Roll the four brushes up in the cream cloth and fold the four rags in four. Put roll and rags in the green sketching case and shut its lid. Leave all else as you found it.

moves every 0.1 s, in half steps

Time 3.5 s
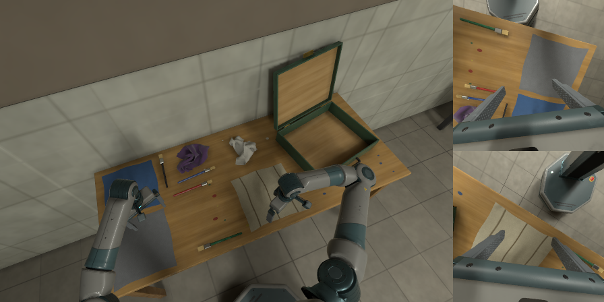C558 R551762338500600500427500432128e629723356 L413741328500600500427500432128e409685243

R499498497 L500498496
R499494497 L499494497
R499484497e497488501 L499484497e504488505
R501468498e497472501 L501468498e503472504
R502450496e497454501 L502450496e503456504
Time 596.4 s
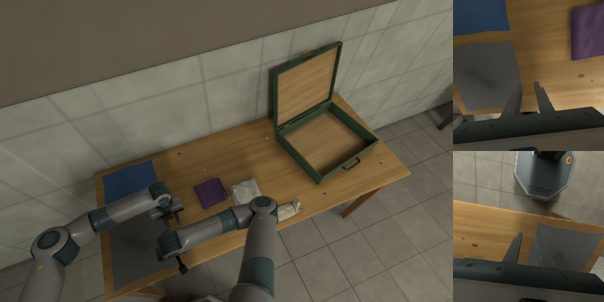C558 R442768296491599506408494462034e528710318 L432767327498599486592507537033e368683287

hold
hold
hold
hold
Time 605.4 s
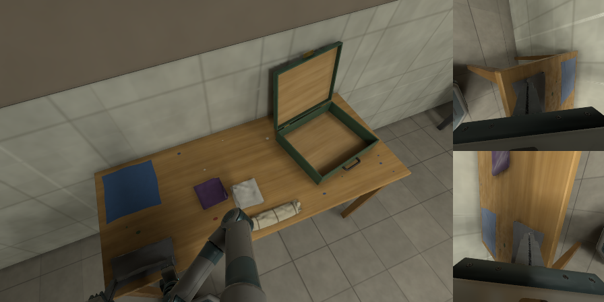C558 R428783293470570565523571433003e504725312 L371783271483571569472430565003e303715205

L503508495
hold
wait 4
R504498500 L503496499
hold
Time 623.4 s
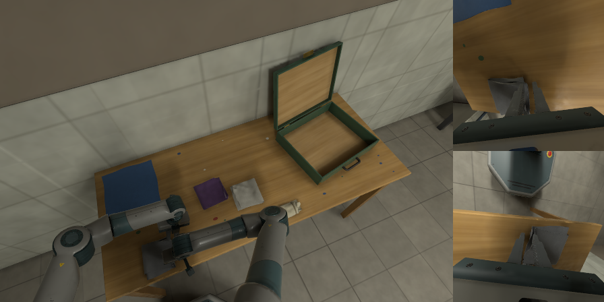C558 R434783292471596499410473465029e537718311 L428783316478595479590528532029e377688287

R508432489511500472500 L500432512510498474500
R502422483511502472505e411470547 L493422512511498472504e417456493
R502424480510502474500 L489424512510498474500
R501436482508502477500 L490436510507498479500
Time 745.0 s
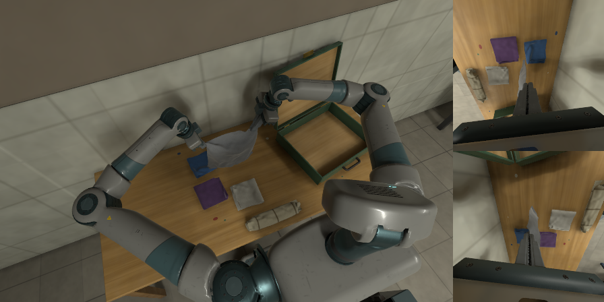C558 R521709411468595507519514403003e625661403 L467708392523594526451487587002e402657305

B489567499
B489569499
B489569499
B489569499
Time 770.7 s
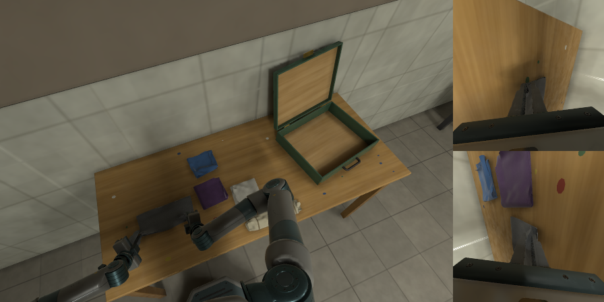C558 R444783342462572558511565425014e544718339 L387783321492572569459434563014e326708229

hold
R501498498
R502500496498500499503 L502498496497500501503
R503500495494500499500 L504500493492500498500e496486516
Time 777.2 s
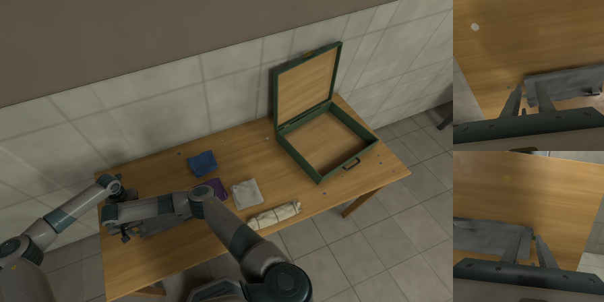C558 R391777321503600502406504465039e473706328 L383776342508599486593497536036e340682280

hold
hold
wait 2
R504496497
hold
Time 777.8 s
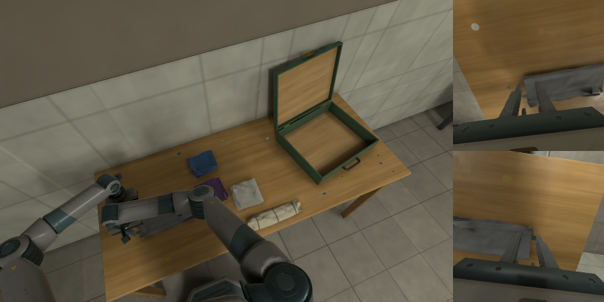C558 R390777321503600503406503465039e473706328 L383776342508599486593497536036e340682279

hold
hold
R501512498 L503512499
R501526498 L503526499
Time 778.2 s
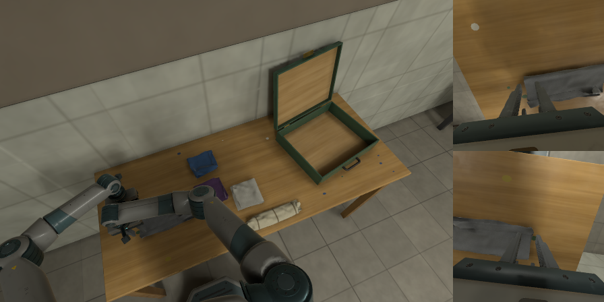C558 R390777321503600503406503465039e474707328 L383777342508599486593497536036e340683279

R501544498e493512487 L504544497500502500500
R503554499501500498500 L501552498
R503550499 L501550498
R503540499500500500497 L503540499
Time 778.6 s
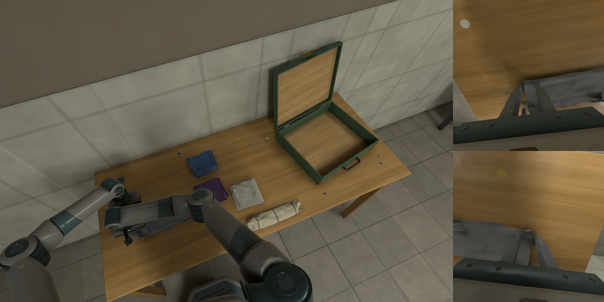C558 R390786321504600503406504465039e473709326 L383785342508599486594497535036e342687280

R504526500502500501497 L504526500
R507516499502500501496 L505516498502500501495
R508508502 L507506499
R508504502500500500495 L507502499
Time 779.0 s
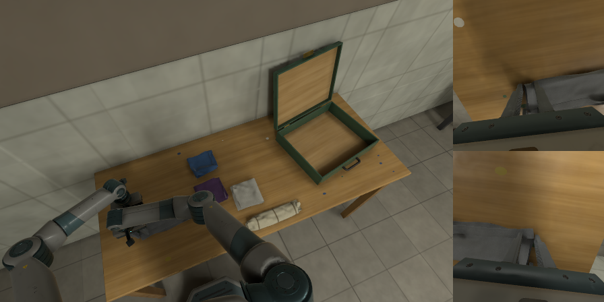C558 R391788321503600503406504465028e473711325 L384788342508599487594497535031e344689280

R510504503 L507502499501498498496
R510504503501500498495 L508502502
R512504502 L506502501499500497495
R511504501501500498495 L508502502
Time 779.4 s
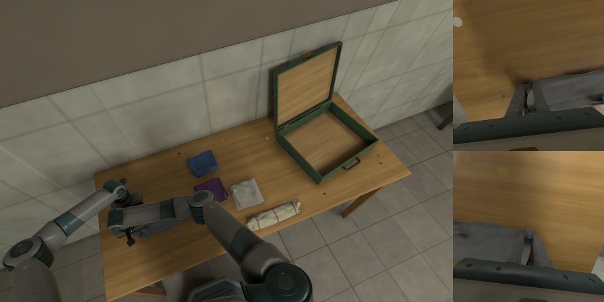C558 R392788322504600504406505465019e473711325 L384788342509599487593496535022e344690280

R512504502 L511502501500500500495
R511504504499500497495 L512502502501500498500
R513504505500500496500 L511502501501500498495
R513504505502500496495 L511502501
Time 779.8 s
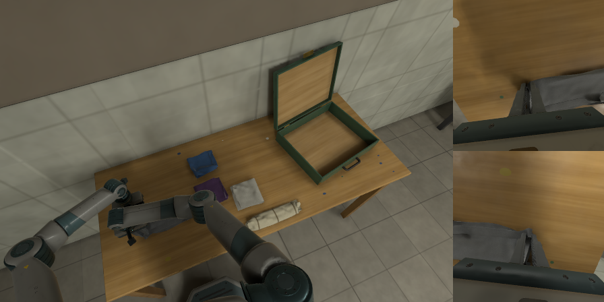C558 R393788322506600504407507465012e474711325 L386788343510599487593495535012e344690280

R512504502 L511502501501500498496
R512504502501500498497 L511502501
R512504502 L509502500500500500497
R511504501501502498497 L509502500
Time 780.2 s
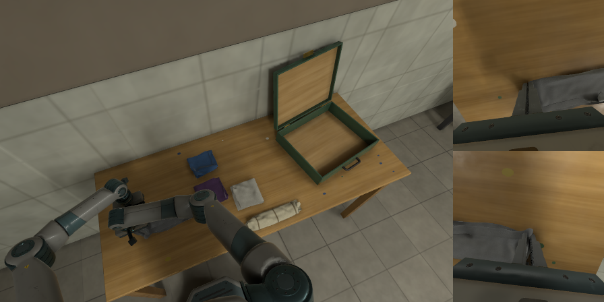C558 R394788323506600504407507465008e474711326 L387788343511599488593494535004e344690281

hold
hold
hold
L503502499500500500504
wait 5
R507500499499500502500 L504496500501500503500
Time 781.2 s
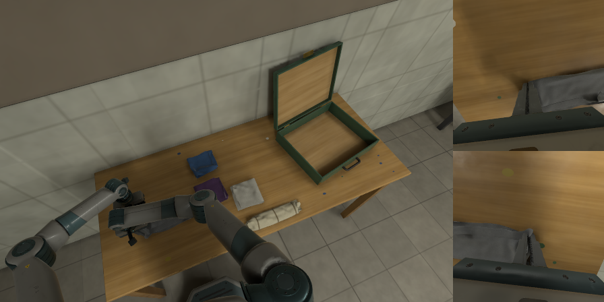C558 R394788323507600505406508466008e474711326 L387788343511599487593494535004e345690281

R509492500501500507500 L506490501502500505500
R511482501502498513500 L508480502501500510500e505482512
R512474502503500515497 L511470501500500512500e508476518
R516460504505500516500 L517460502499500511500e513472526
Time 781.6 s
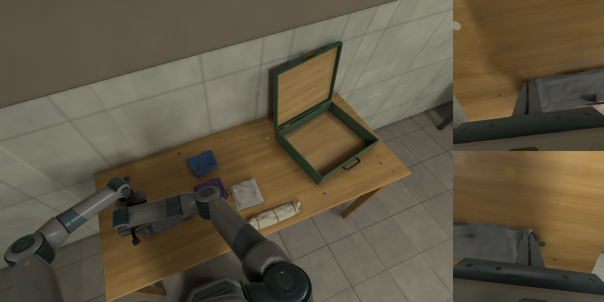C558 R396785323500600506406502465003e479712329 L388785344506599488594499535004e345688282

R522454505504500514500 L521456503495502509500
R522456505503500511500 L522456505493502505500
R520464504502500508500 L520464504493500505500
R514476503 L514476503
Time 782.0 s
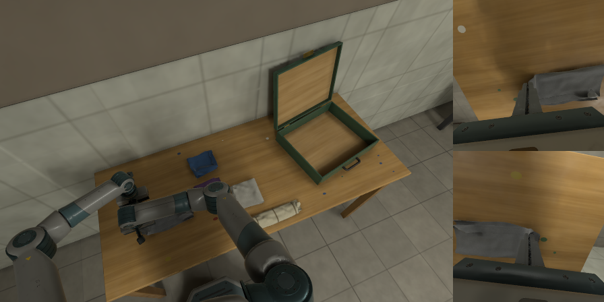C558 R399779324493599508406497465003e486711334 L391779345502599485594503535004e347684286

L508486502
hold
hold
hold
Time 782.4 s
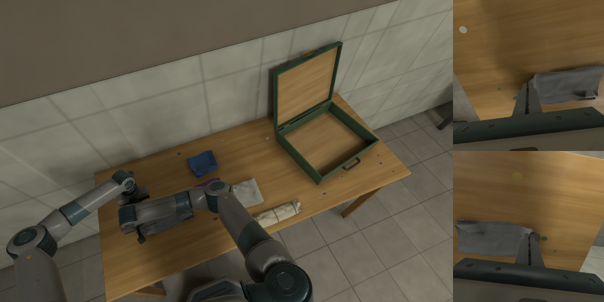C558 R399778325493599508406496465003e488711335 L392778345502599484594504535004e348683287

hold
R497506496499500497500 L499506497497500496500
R491514495498500495500 L494516494497500494500
R484524491497500489500e459494480 L488528493494500490500
R478530490498500487500 L483534493493500487500
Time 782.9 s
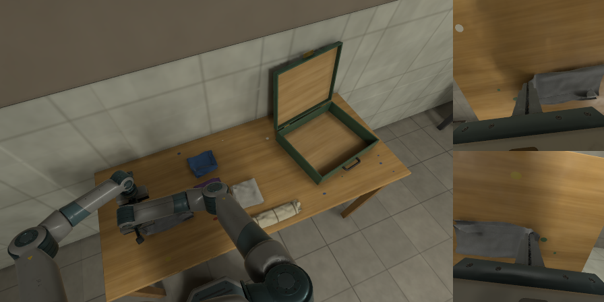C558 R398780324496600507406499466003e485710333 L391780345505598482594502535004e348685286

R476530489497500489500 L482534492491500488500
R480526491496500491504 L484530491488500489500
R484520491496500495500 L490522492489500492500
R489512492496500498508 L496512495489500494500
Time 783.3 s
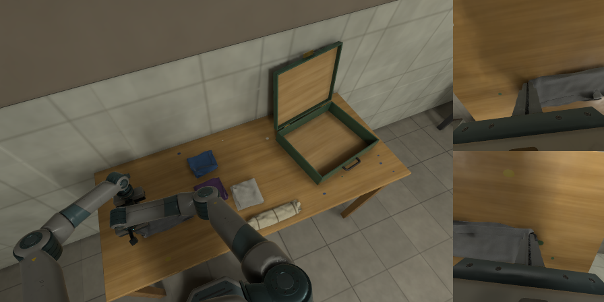C558 R394785323502600505406504465003e477710328 L387786344512596476594497535004e349689286

R494506494 L499506497492500498500
R497502496500500500515 L501500498494500499500
L501498498496500500500
R500498500500500500508 L501498498496500498500
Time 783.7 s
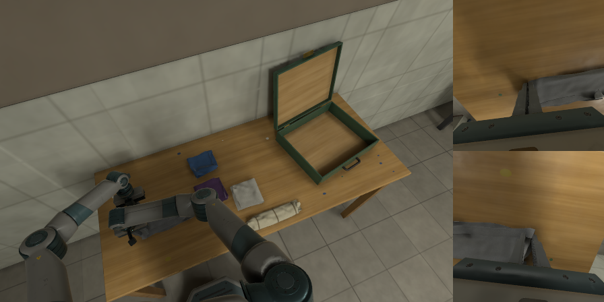C558 R393786322503600504406504465018e476710327 L387787343513595472594497535004e351691287

R498492499
R496486498499500502510 L503498499498500499500
R492474498497500501500
R489466503498500499505
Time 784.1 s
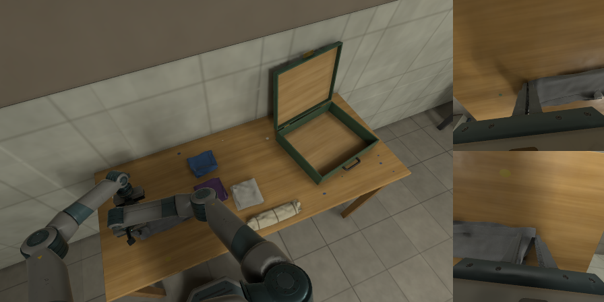C558 R392784322502600504406503465036e475710327 L387787343514595471594497535004e352691288

R485464515496500498500
R485466524
R488476521
hold
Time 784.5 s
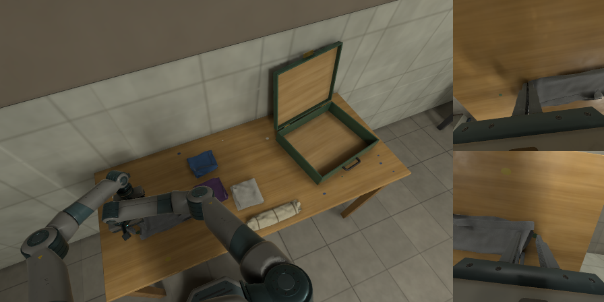C558 R389779325503600502406504465041e472706327 L387787343514595471594497535004e352691288

hold
hold
hold
R504510502
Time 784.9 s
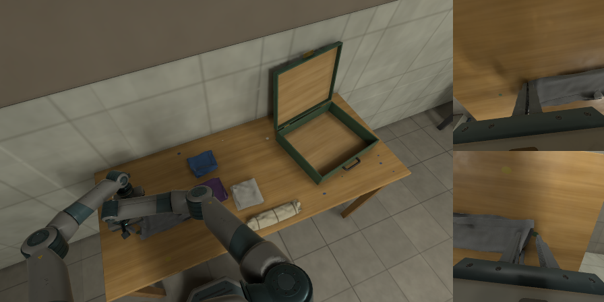C558 R389779326503600502406504465041e472706327 L387787343514595471594497535004e352691288

R505524503
R505540503
R505546503
R504540502
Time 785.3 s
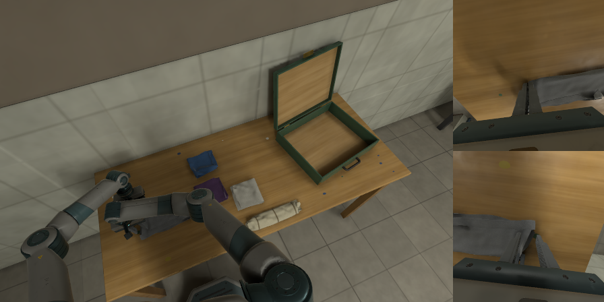C558 R389785326503600502406504465041e472708326 L387787343514595471594497535004e352691288

R504530500500500500497
R505518498
R507510499500500500494
R508504502
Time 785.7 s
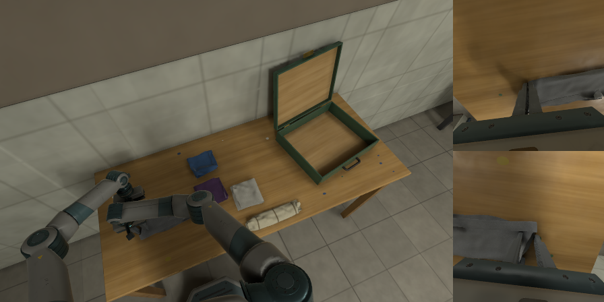C558 R390789326504600502406504465032e472710325 L387787343514595471594497535004e352691288

R510502503502500501495
R512502502
R512502502501500498495e502496505
R512502502
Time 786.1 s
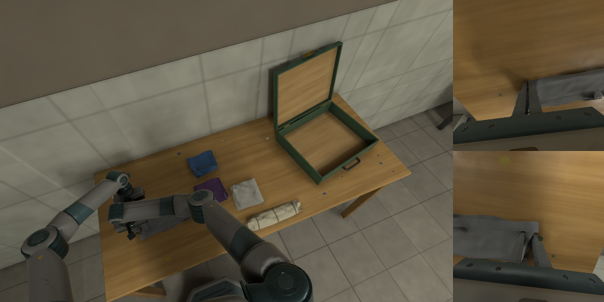C558 R391788327504600502406504465022e473710325 L387787343514595471594497535004e352691288

R510502503501500498495
R512502502501500498500
R512502502501500498495
R512502502
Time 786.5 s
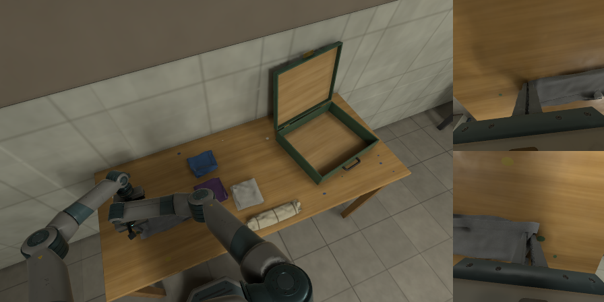C558 R392788327505600503406506465011e473709326 L387787343514595471594497535004e352691288

R512502502501500498497
R512502502
R512504502501500498497
hold
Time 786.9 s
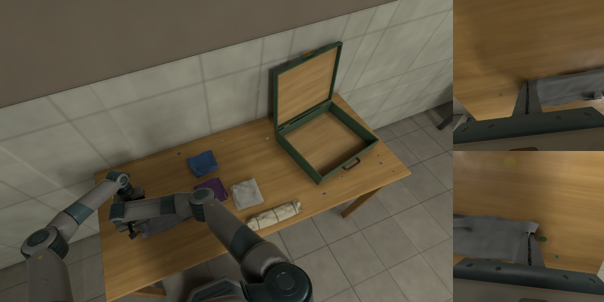C558 R393788328506600503406506465004e474709327 L387787343514595471594497535004e352691288

R509504500
hold
R507504499501500498497
hold
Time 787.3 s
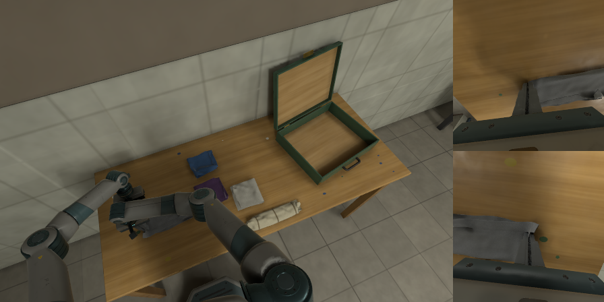C558 R394788328506600503406507465004e474709327 L387787343514595471594497535004e352691288

hold
R506502501500500500504
hold
hold
hold
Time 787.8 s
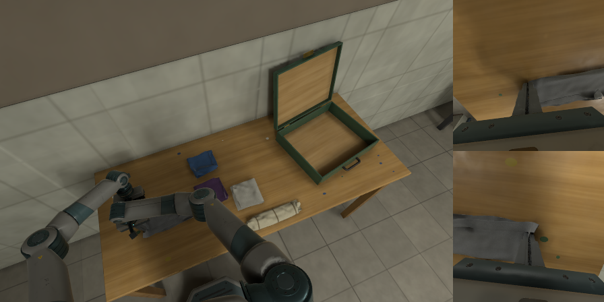C558 R394788328506600503406507465004e474709327 L387787343514595471594497535004e352691288

hold
hold
R505498498503500504500 L504496497501500503500
R507490499503500506500 L505492498504500505500
R509480500505500512500 L507486499505500507500
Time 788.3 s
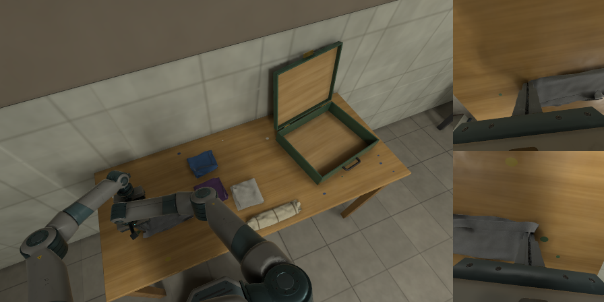C558 R394788328504600504406506465004e475710328 L387786343513595472594498535004e352691288

R511470501506500515500 L511480501507500508500
R514460503506500515500 L516470504504500509500
R520454504504500514500 L522462505498502508500
R522456505503500511500 L524460506
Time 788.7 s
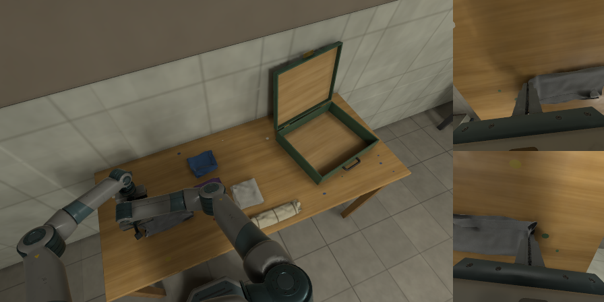C558 R396782329496600507406499465004e483710332 L390782344508596473594502535004e351688288

R521462507502500508500 L522464505494502503500e523482524
R516476504 L514476503496500503500e517484519
R509486500 L507486499
hold
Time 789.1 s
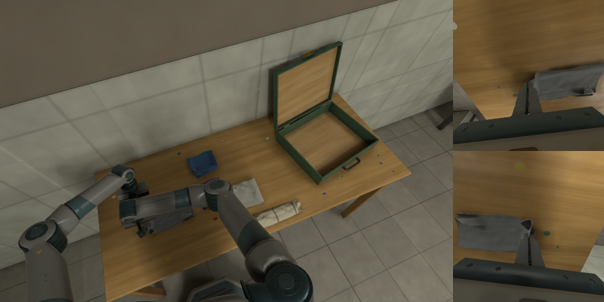C558 R399778330493599508406497465004e487709335 L392778345507595471594504534004e353685291

hold
hold
R503498499
R506494501501500503500 L508494502501500503500
R514490503500500504500 L516488504500500504500
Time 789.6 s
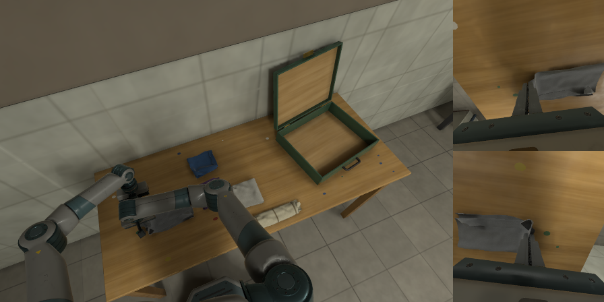C558 R399778330493599508406497465004e487709335 L392778345507596471594504534004e354685291

R524480506498498508500 L527478508501502507500
R535472510498498512500 L539468512499502511500
R544466515497500514500e567494532 L549460515499502513500
R549462515496500516500 L552456517499502515500
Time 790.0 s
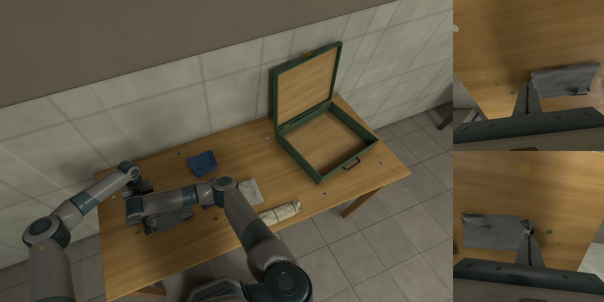C558 R403774332488599508407491465004e496709339 L397774347502596471594509534004e358682295

R545464513495500513500 L550458516499502513500
R540470510496500511500 L542466511499502511500
R527478505498500508500 L528476506
R514488503 L514486503500500504500
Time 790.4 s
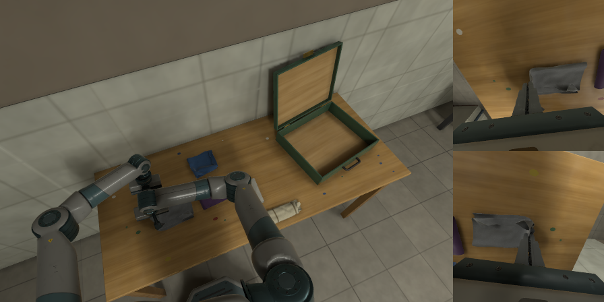C558 R410769334480598505408484465004e506708343 L404768350495595470593515533004e364679300

L504492500
hold
hold
hold
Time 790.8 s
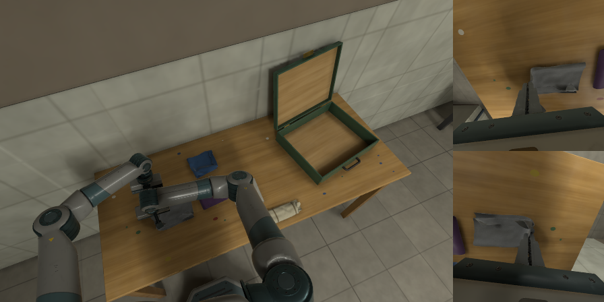C558 R410769334480598505408483465004e507708344 L404767350494595470593516533004e365679301

hold
R500498496 L502498496
R497498494 L498498495 B501498500
R494498490 L494498490 B502495500
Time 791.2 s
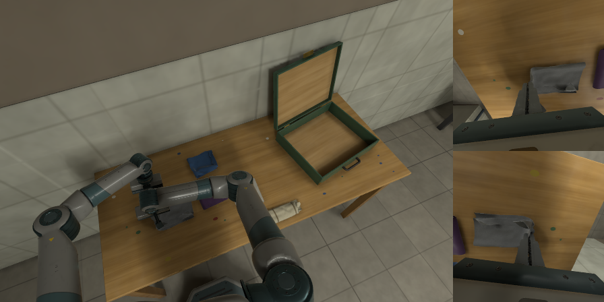C558 R410769334480598505408483465004e508708344 L405767350494595470593516533004e365679301

R491498488 L491498488 B503493500
R489498487 L490498485 B503492500
R485498482 L485498482 B504491500
R482498479 L480498478 B504489501
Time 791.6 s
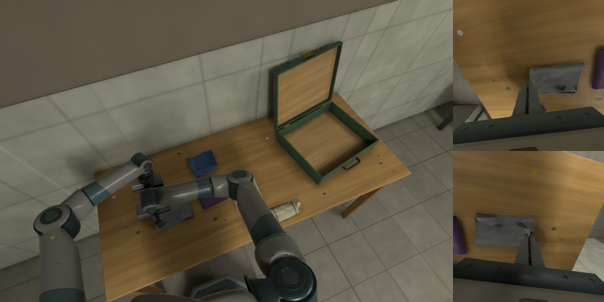C558 R411769335480598505408483465004e508709345 L405767350494595470593516533004e365679302

R479498477 L479498477 B505488501
R477498476 L475498475 B506487500
R474498472 L476498473e475492484 B506487500
R474498472 L474498472 B506486500
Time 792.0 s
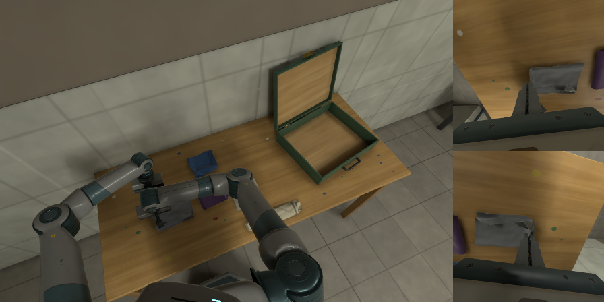C558 R411769335480598505408483465004e508709348 L405767351494595471593516533004e364678302

R473498469 L473498469 B506485500
R472496471 L473496469 B506485500
R472498471 L472498471 B506486500
R472498471 L472498471 B506486500
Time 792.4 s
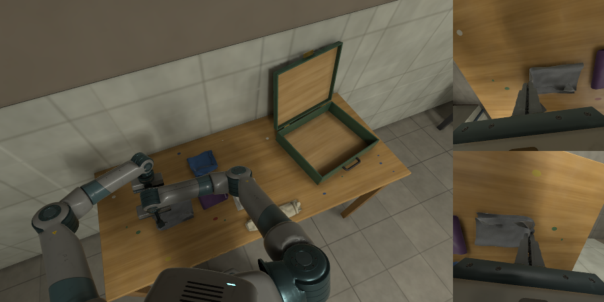C558 R411769335480598505408483465004e507710350 L406767351494595471593516533004e364677303

R474498472 L471498473 B506486500
R476498473 L476498473 B505487500
R479498477e475496491 L479498475 B504489500
R482498479 L483498477 B504491501
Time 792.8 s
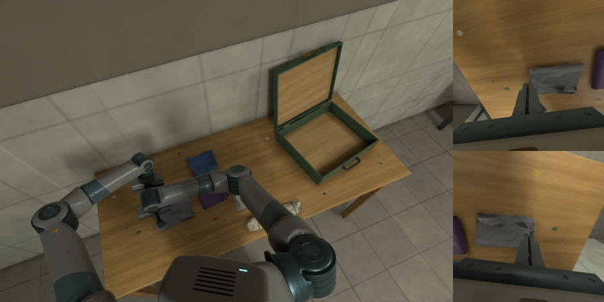C558 R411769335480598505408483465004e507710352 L406767351494595470593516533004e364677303

R483496481 L484498480 B504492501
R487498486 L485498485 B503493500
R491498488 L492498489 B502495500
R496498491 L496496491 B501497500
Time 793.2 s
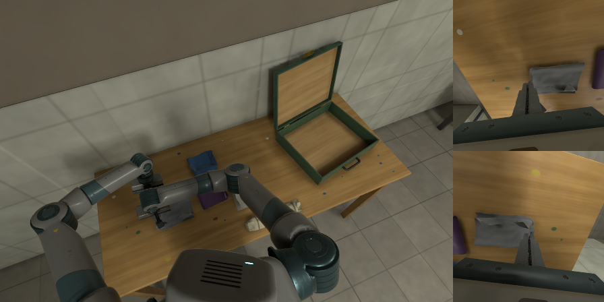C558 R411769335480598505408483465004e506710353 L405767350494595470593516533004e363676303

L498496495500502500500
R500498496
L501498498
hold
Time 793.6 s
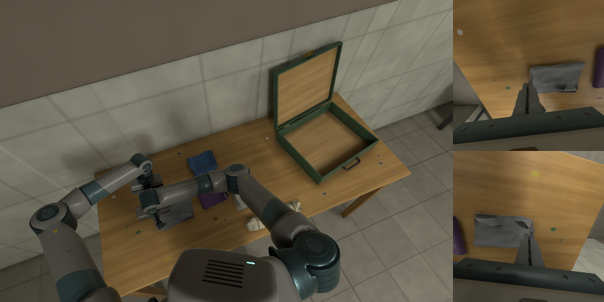C558 R411769334480598505408483465004e506710353 L405767350494595470593516532004e363676303

hold
hold
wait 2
R512496502499500506500 L514496503498500504500
R526496507499500511500 L527496508495500509500
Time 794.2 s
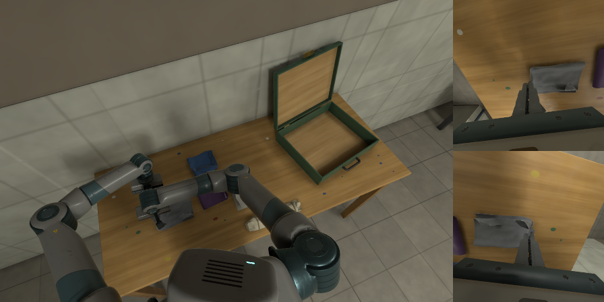C558 R411769334479598505408483465004e506710353 L405767350494595470593516532004e364676303

R544494515497498519500 L546494516491502516500
R557494520495498525500 L559492521488504521500
R563494523495498527500 L568492526487504523500
R564496524494498528500 L571494525489504524500
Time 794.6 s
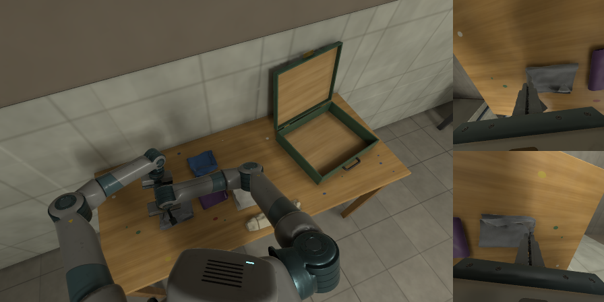C558 R419768337468595503411471465004e522714357 L414767353485592465592527530004e375677313

R562504520494498528500 L567504523489502524500
R560514519494498528500e629530502 L564516521491504525500
R558522518492498527500 L562524520491504525500
R558526518490498526500 L562528520491504525500e625528546
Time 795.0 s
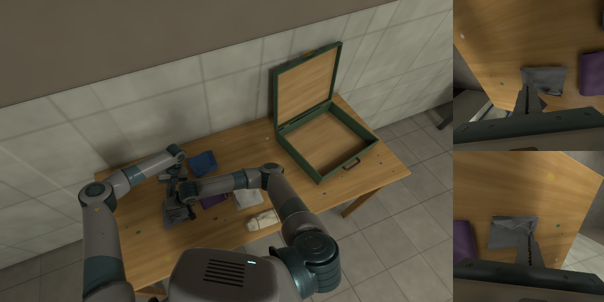C558 R428770341453588499417456465004e543719358 L424769357472587459588541526004e393680323

R553528515490498526500 L558532518492504523500e626530540
R547532514492498527500 L550534516492504523500
R535534510494498524500 L539540512496504520500
R526536507493498521500 L527542508497504519500
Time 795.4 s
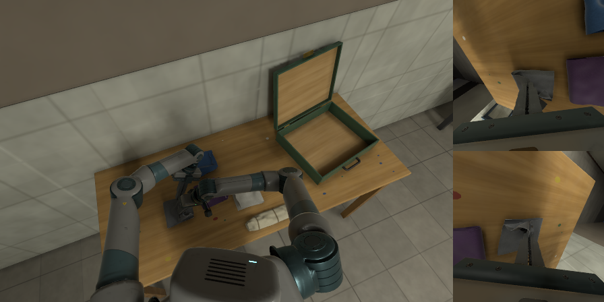C558 R437776344441580494425442467004e561724354 L433775360460580455582553522004e412686329

R518536505494498515500 L519542506497504514500
R515536501497500510500 L516538504
R512530502499500506500 L512530502500502504500
R509524500 L509522500
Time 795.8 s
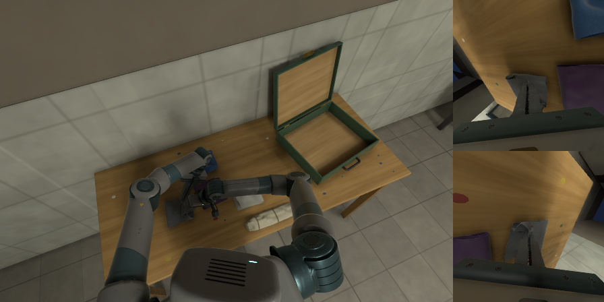C558 R440782345435576491430436468004e568726351 L436781362455576454579558520004e424692329

L505514498
R501506498
hold
hold
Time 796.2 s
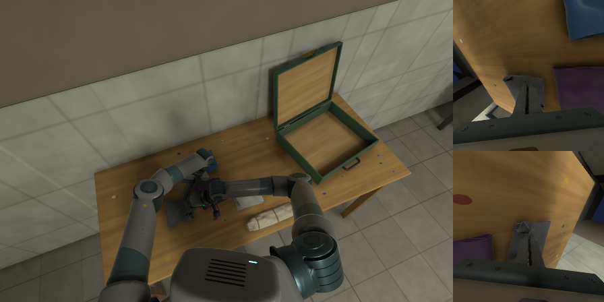C558 R440783346435575491430436468004e569727350 L437783362455577455579558520004e426693329

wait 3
R497498496 L496498498
hold
R496498495
L497498496
